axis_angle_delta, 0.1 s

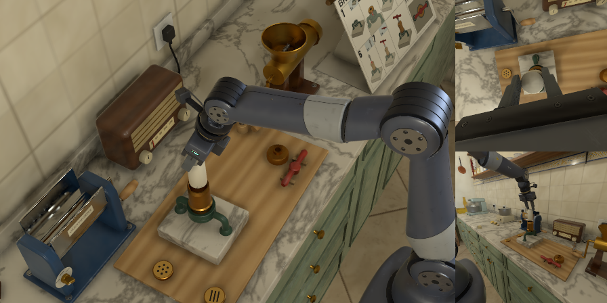R 585 94 281, 40 7 -91, 17 -99 0, 38. Base. Camera 15 715 1296, 39 -51 -77, -83 -56 -5

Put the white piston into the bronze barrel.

position: 0.3 0.0 -0.8; rotation: -0.06 0.65 -0.75 0.1; gripper: 0.0
base: 0.0 0.0 0.0
